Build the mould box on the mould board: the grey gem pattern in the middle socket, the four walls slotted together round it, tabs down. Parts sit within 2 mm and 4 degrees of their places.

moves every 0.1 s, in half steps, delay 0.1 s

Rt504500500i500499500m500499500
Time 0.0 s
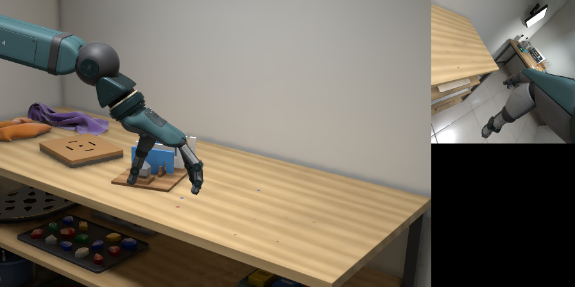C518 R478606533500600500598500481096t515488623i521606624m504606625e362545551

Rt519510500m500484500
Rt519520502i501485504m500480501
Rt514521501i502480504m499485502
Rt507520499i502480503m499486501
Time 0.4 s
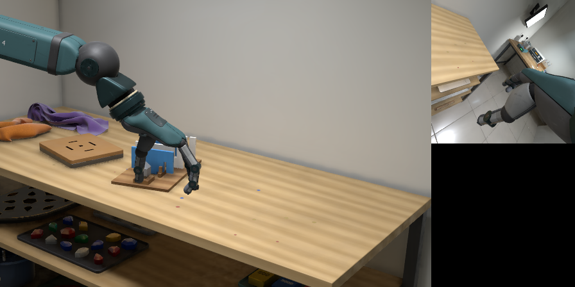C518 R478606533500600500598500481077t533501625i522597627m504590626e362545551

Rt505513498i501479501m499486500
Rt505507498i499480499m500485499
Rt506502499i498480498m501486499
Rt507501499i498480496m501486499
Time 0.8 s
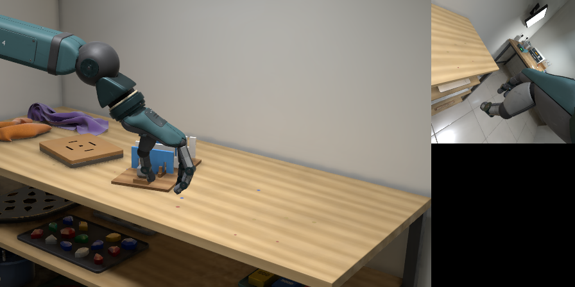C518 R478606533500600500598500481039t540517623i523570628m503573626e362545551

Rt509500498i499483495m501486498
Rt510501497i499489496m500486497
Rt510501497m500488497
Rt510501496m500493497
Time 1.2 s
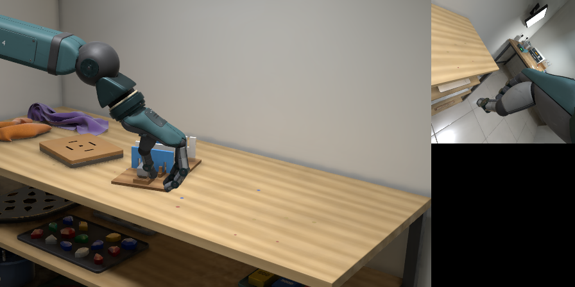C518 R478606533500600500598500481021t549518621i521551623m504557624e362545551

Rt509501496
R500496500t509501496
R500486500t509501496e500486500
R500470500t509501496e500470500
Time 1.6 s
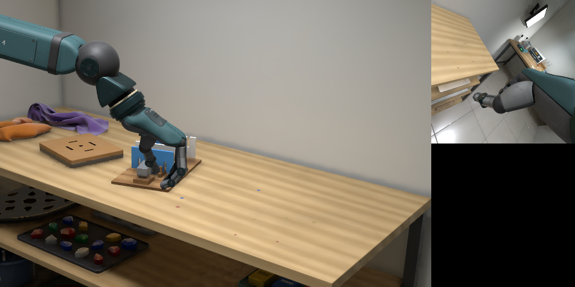C518 R478605533500600500598500481015t563519616i521550623m504550621e362545551

R500458500t508501496e500458500
R500448500t508501495e500456500
R500448500t507501496e500456500
R500450500e500456500
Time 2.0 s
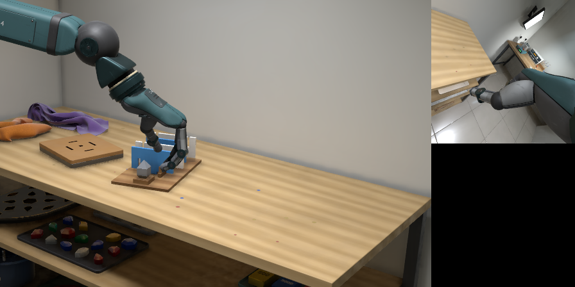C518 R478596533500600500598500481014t573521610i521550623m504550621e362537551

R500456500e500456500
R500458500e500456500
R500460500e500456500
R500456500e500456500
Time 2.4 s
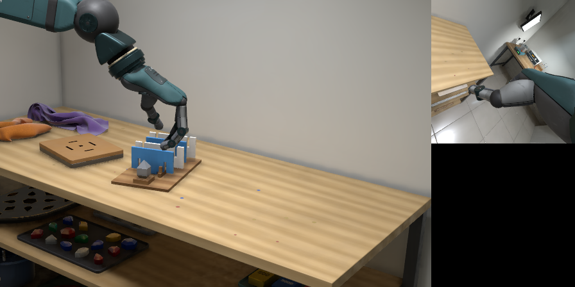C518 R478586533500600500598500481014t577521608i521550623m504550621e362528551

R500454500e500456500
R500454500e500456500
R500456500e500456500
R500464500e500456500
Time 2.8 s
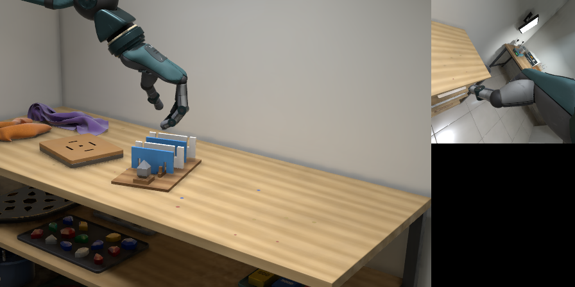C518 R478577533500600500598500481014t577521608i521550623m504550621e362519551

R500476500e502462500
hold
hold
hold
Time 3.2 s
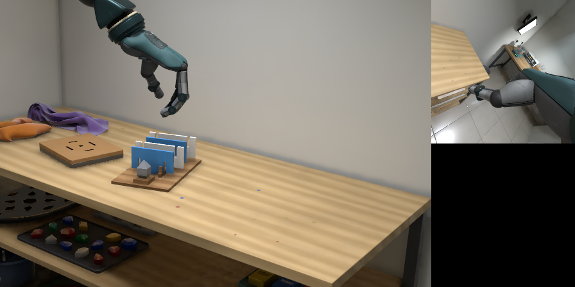C518 R478573533500600500598500481014t577521608i521550623m504550621e362512551

hold
hold
B502500500
B511500500
B526500500
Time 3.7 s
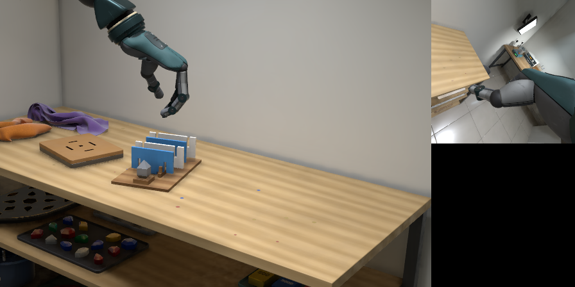C518 R478573533500600500598500481014t577521608i521550623m504550621e362512551

B541500500
B550500500
B552500500
B547500500
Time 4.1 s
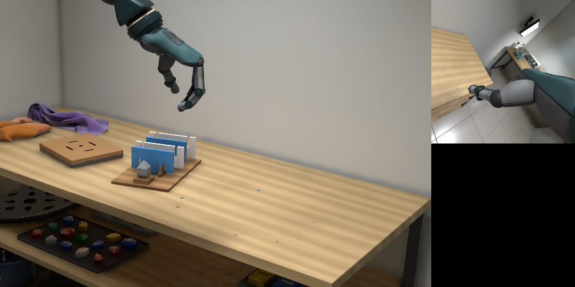C518 R486573546500600500598500481014t577521608i521550623m504550621e370512564

B535500500
B518500500
hold
hold
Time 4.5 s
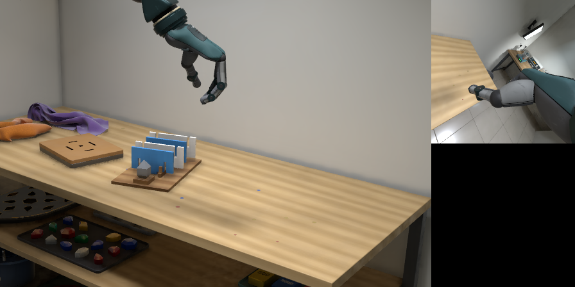C518 R495573559500600500598500481014t577521608i521550623m504550621e378512576

hold
hold
hold
hold
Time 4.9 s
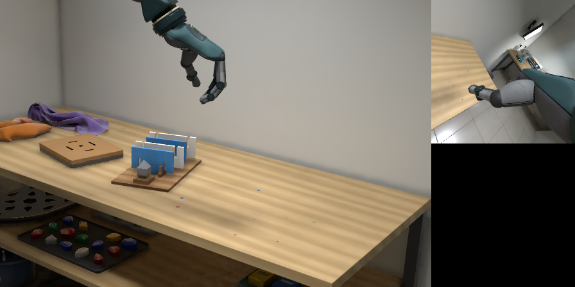C518 R494573559500600500598500481014t577521608i521550623m504550621e378512576

R483522538508504510500
R468546578519510520500
R460556599521512522500
R460556599520514524500
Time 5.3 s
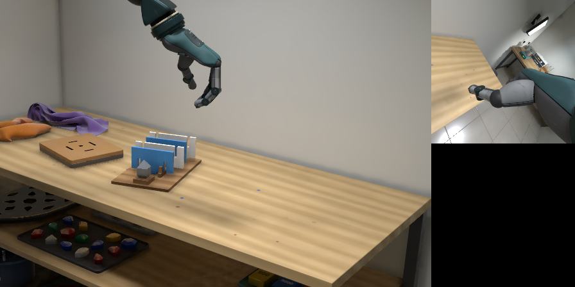C518 R491578566494600507597507478014t577521608i521550623m504550621e378512578

R460556599518514525500
R460558601516512527500
R460558603514512527500
R460558601510512526500
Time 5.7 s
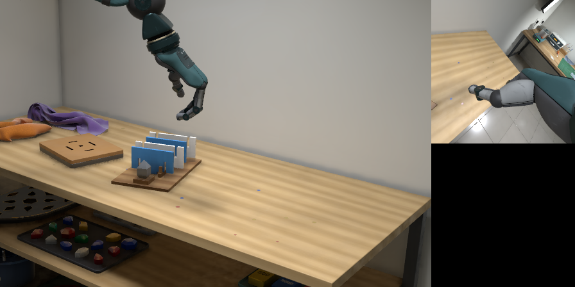C518 R481589587478595520592527472014t577521608i521550623m504550621e379512582

R460556601508512526500
R460556601505512527500
R460558601503512527500
R461556597499510526500
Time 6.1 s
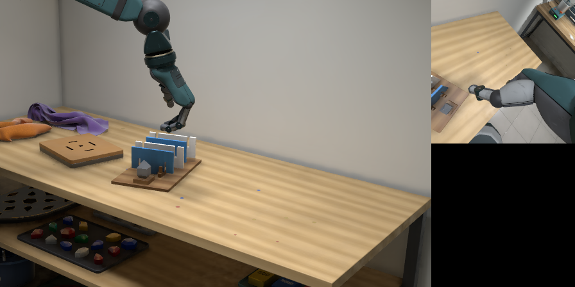C518 R472601607462588529582546466014t577521608i521550623m504550621e383514589

R464554587498510522500
R471552574497508518500
R481552549498506512500
R489550527499502508500
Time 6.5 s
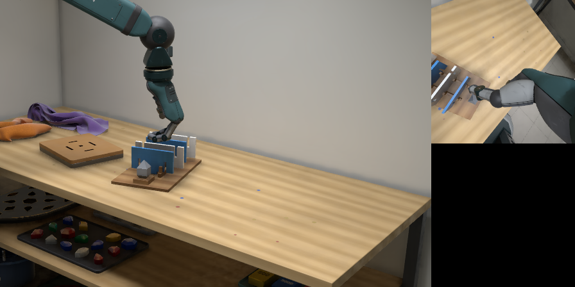C518 R464613626451581531571558460014t577521608i521550623m504550621e389519596

R494532509
R500512502500500500500
hold
hold
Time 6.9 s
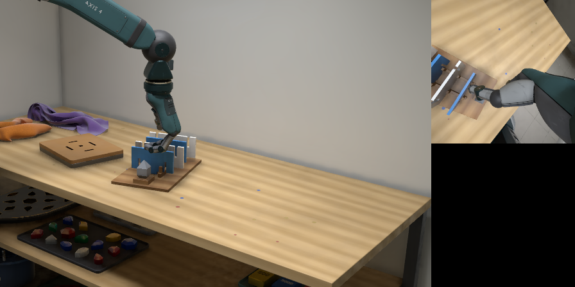C518 R463620629448580531568560459014t577521608i521550623m504550621e392522599

hold
Rt498508501i500494496m501493493
Rt494519502
Rt494520502i500495496
Rt494519500i499496496m500498498
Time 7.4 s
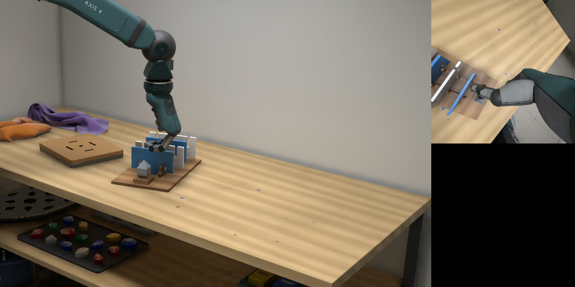C518 R463619629448580531568560459001t575529609i521545620m505545616e392522599

Ri499496496
Ri500497496
hold
hold
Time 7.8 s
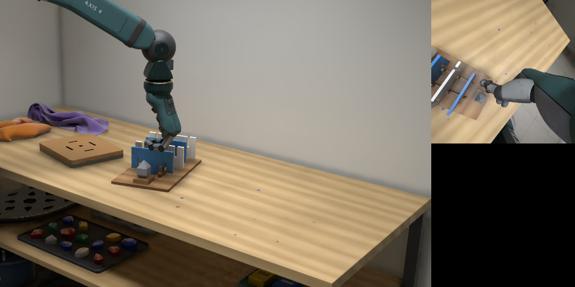C518 R463619629448580531568560459000t569547610i520540615m505543614e392522599

hold
R480516511500498500500
R462534520500494500500
R458544521500494500500
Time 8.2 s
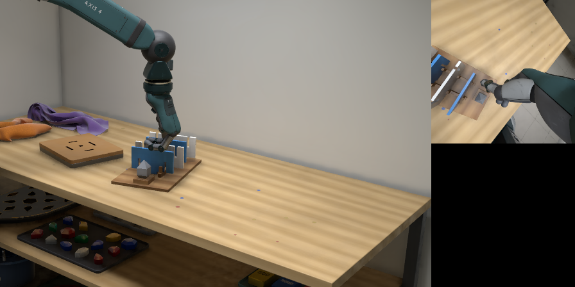C518 R463620629448580531568560459000t569547609i520540613m505543614e391521599

R467548516500494500500
R482550509
R493552505
R498552502
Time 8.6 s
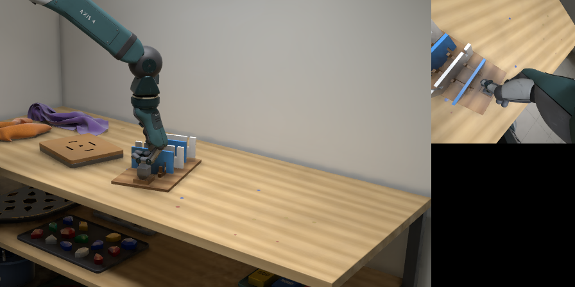C518 R455630633447580529570560462000t569547609i520540613m505543614e391522601

R498550500
R500534502
R501516504
hold
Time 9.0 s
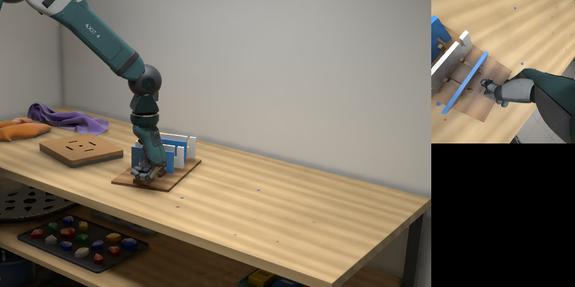C518 R454640634447580529570560462000t569547609i520540613m505543614e395526603

R502500502
Ri500500501
hold
hold
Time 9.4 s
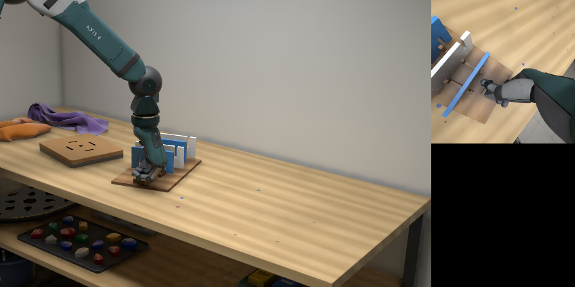C518 R455641634447580529570560462000t569547609i520540614m505543614e395526603

hold
Rt492499505
hold
Rt492499504i500500499
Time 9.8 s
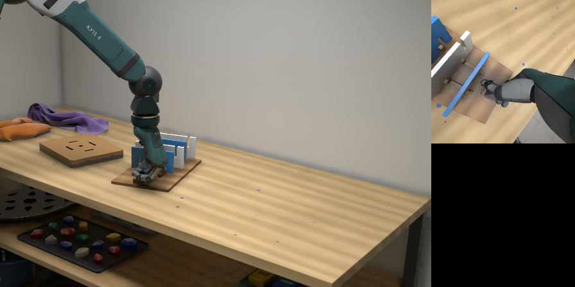C518 R455641634447580529570560462000t567547611i520540614m505543614e395526603

Rt491500503
Rt491500503
Rt491501502
Rt491503502
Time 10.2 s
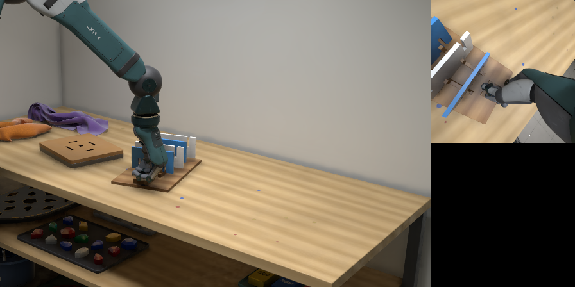C518 R455640634447580529570560462000t562544614i520539613m505543614e395526603

Rt491504502i500501501
Rt491504502
hold
hold
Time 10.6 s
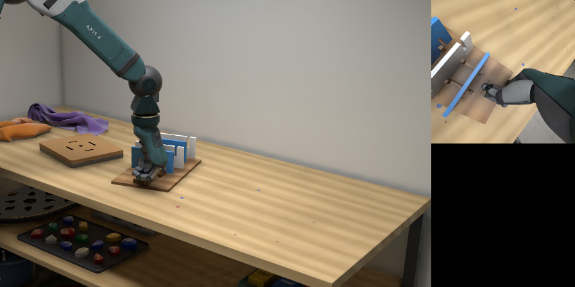C518 R455640634447580529570560462000t561545614i520539613m505543614e395526603

hold
hold
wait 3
Rt505492500
Rt507491500i500502502
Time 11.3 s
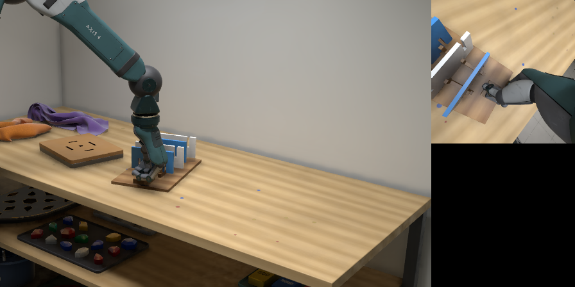C518 R455640634447580529570560462000t561546613i520539613m505543614e395526603

Rt507490500i500503502
Rt505492499
Rt503498499i500500499
Rt503502498i500499499
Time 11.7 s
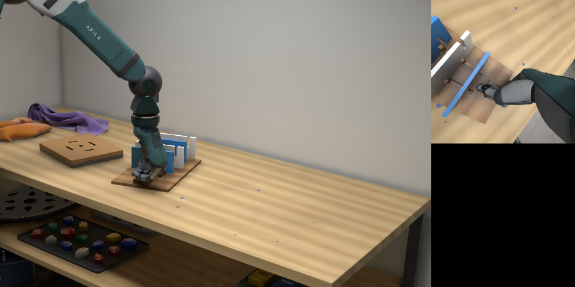C518 R455641634447580529570560462000t569535613i520541615m505543614e395526603

Rt501503499
Ri500499500
Rt500501500
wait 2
Rt498510499
Rt498510498
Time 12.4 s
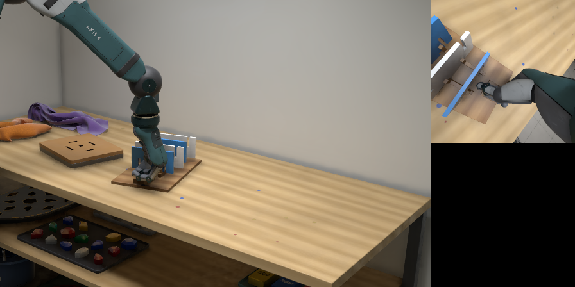C518 R455641634447580529570560462000t571538611i520540614m505543614e395526603

hold
hold
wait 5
Rt492499504
hold
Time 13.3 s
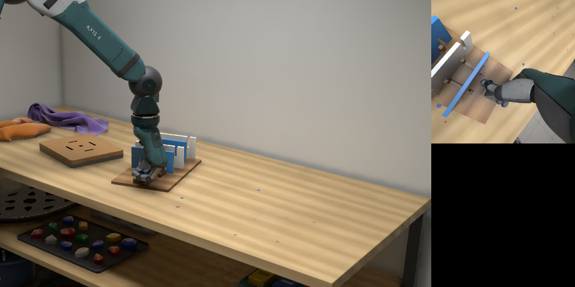C518 R455641634447580529570560462000t568547610i520540614m505543614e395526603

Rt492499504
Rt492499504
Rt492500504i500500499
Rt492500504
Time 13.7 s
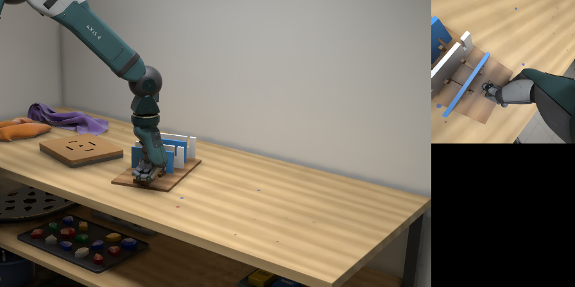C518 R455640634447580529570560462000t561545614i520540614m505543614e395526603

Rt491501504
Rt491500503i500499499
Ri500498499
hold
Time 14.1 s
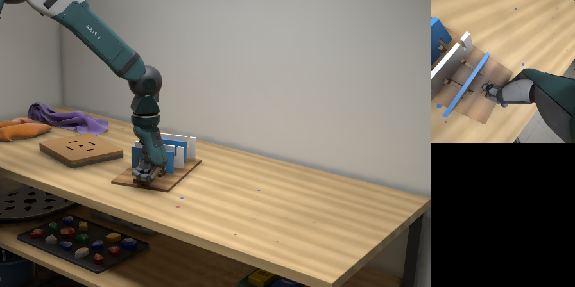C518 R455640634447580529570560462000t560545615i520540614m505543614e395526603

hold
R498492500
R498480500
R500462500
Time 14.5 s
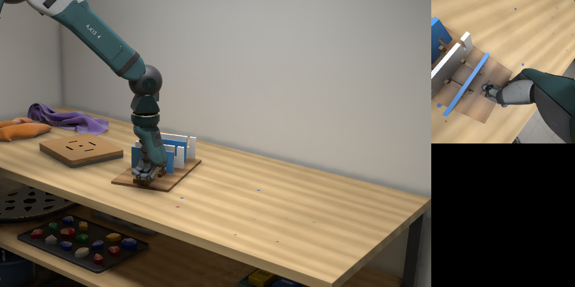C518 R455639634447580529570560462000t560544615i520540615m505543614e395526603

R500444500
R500422502500498500500
R492412511500494500500
R470428541500480500500
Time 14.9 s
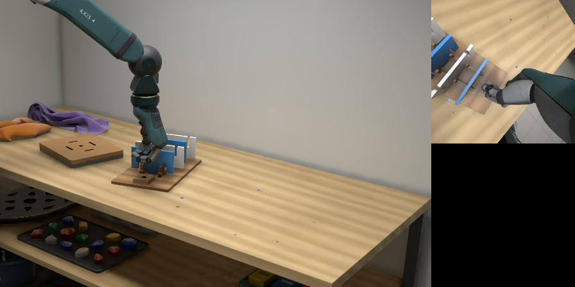C518 R455626634447580528571560463000t560544615i520540614m505543614e390521601

R452456567500466502500
R460480554500472502500
hold
hold
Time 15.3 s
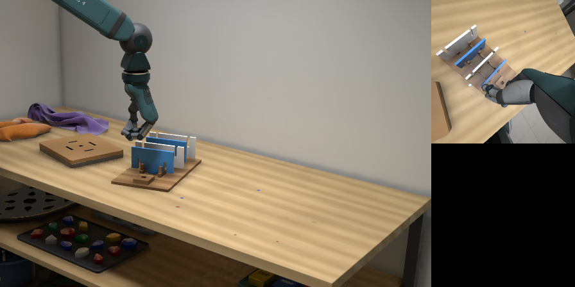C518 R447618644443580519576560475000t560544615i520540614m505543614e383517604

hold
R470502543500480502500
R438500585500458502500
R422500606500446502500
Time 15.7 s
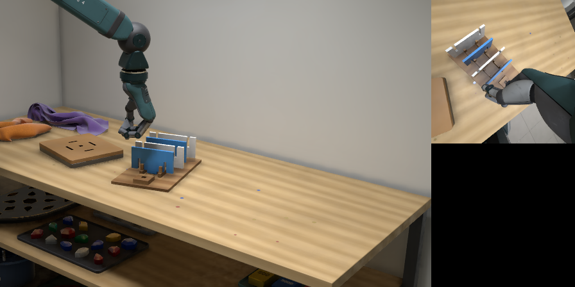C518 R443618649441579513578561483000t560544615i520540614m505543614e383517605

R420500606500446502500
R423500604500446502500
R423500604500446502500
R426504597500450502500
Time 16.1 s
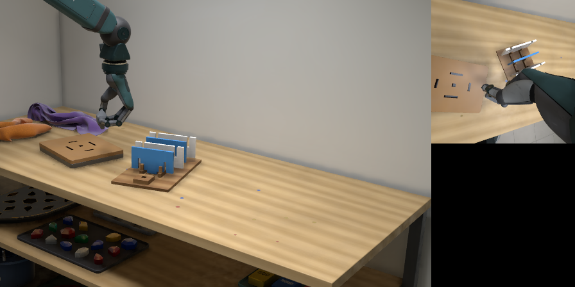C518 R427618670439579488578562513000t560544615i520540614m505543614e378518615

R432514586500456502500
R449526568500466502500
R465538549500476500500
R481544525500488500500
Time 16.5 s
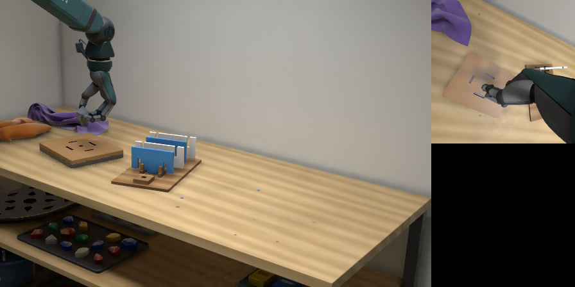C518 R414622686444578470570563534000t560544615i520540614m505543614e375522625

R493544507
R498544500
R500540500
R502528500
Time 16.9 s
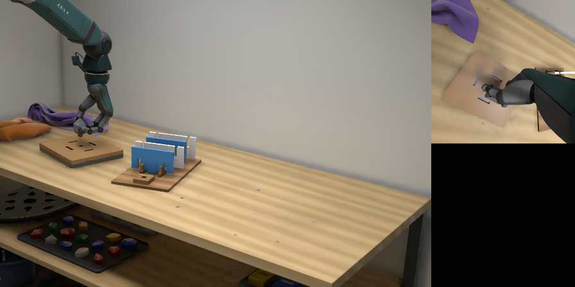C518 R412631688445578469569563536000t560544615i520540614m505543614e376526630

R502514500
hold
hold
hold
R500506500502498498500
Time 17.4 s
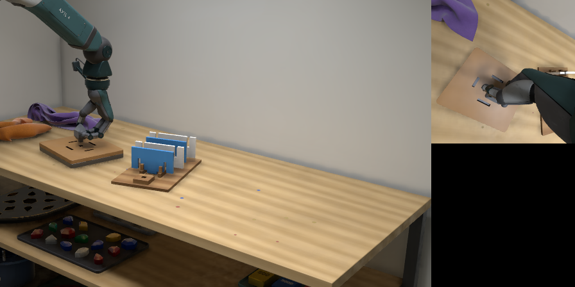C518 R413634688445578469569563537000t560544615i520540614m505543614e377528631

R500514500
R500516502500498500500
R500516500
R500516500
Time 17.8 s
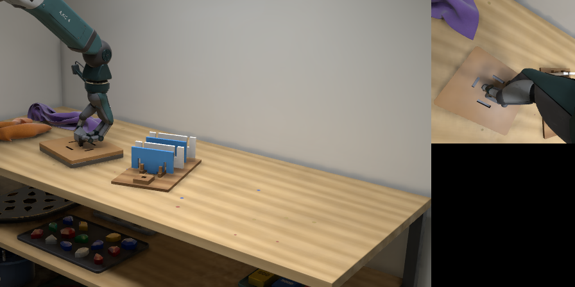C518 R413637688446578469568562538000t560544615i520540614m505543614e377528632

R500514498
R500510498
R502506498
hold
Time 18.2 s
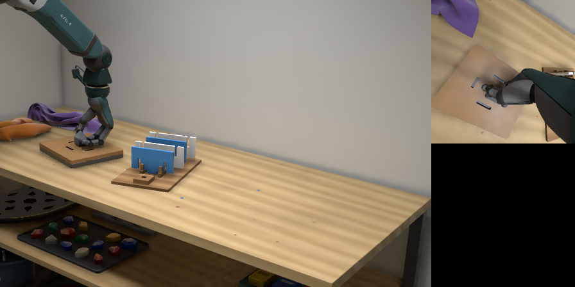C518 R413639688446578469568562538000t560544615i520540614m505543614e378530632

R500502498
hold
hold
Rt507491499i500499500
Rt507490499i500499500
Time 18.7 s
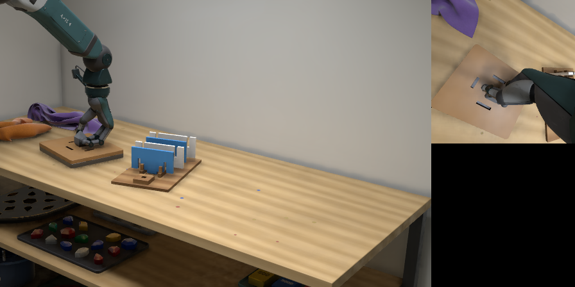C518 R413639688446578469569562538000t561543615i520540614m505543614e378530633

R500502498t507489499i500501500
Rt505493499i500501500
Rt502500499
Rt500503500
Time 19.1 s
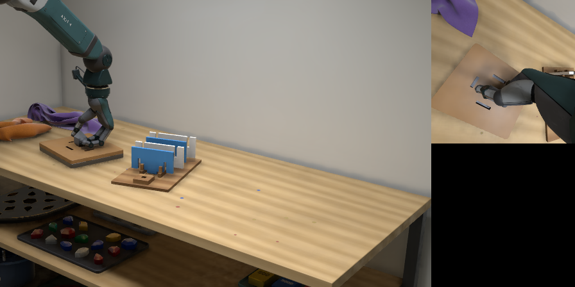C518 R413639688446578469568562538000t569532614i520540614m505543614e378530632

Rt500505499
hold
hold
R500494498t506502496
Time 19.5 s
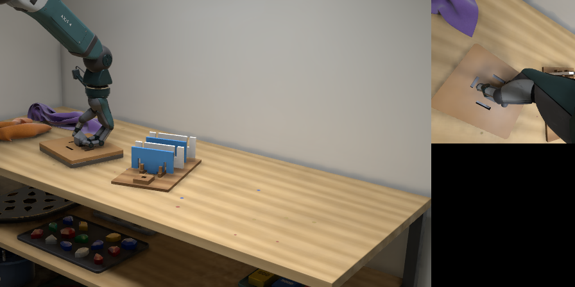C518 R413639688446578469568562538000t569536613i520540614m505543614e378530633

R503486496500502500500
R503462496
R502440498
R504426499500502500500
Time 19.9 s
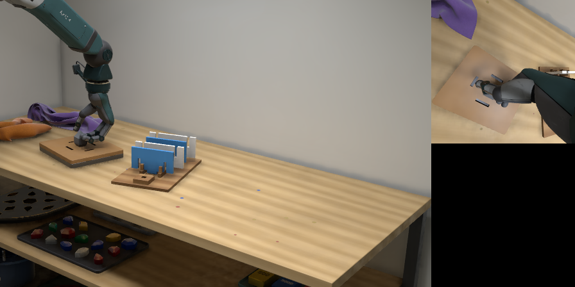C518 R413634687446578469569562537000t575538609i520540614m505543614e378528631

R517430497500508500500
R558456492500530500500
R600484485500552498500
R623504481500564498500
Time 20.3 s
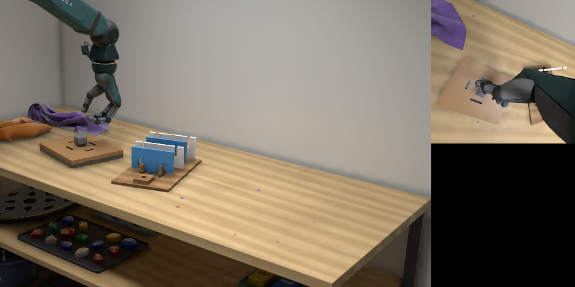C518 R421622686443579478574562527000t575538609i520540614m505543614e377524627

R627508480500566498500
R625508479500564498500
R625508481500562498500
R623510481500560498500
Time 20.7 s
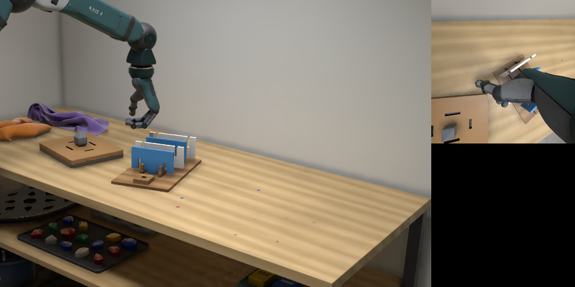C518 R447624683439579506579561491000t575538609i520540614m505543614e390533626

R617510484503556496500
R575506489503536496500
R527502497500514498500
hold
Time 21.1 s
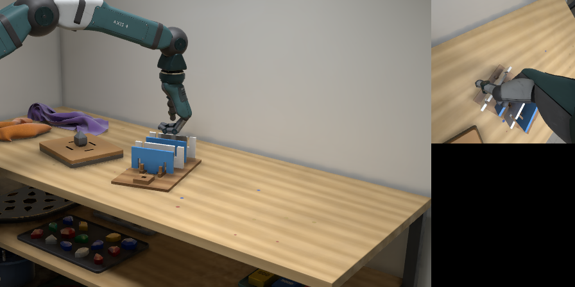C518 R467625681445580525572560466000t575538609i520540614m505543614e401545625

hold
hold
R500500500500500500500
Rt478519503i500503504m500498498
